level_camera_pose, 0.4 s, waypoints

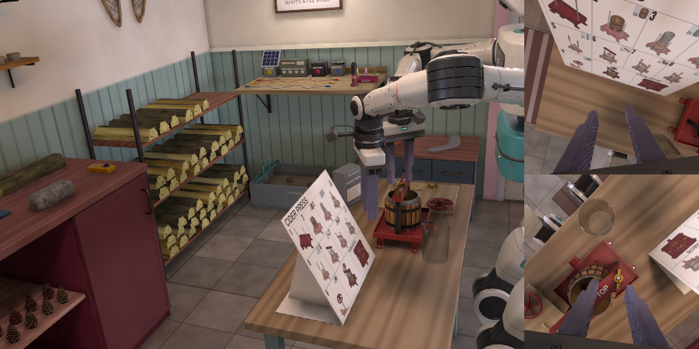R 338 580 1367, 0 100 0, -97 0 -24, 41. L 209 559 1132, 0 100 0, -2 0 100, 41. Base. Camera 1445, -3 36 93, 100 9 0
R584645592500600500403500476041 L552640533500600500498500600041 B500500500

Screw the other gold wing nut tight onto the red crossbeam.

R602645622500600501426501433057
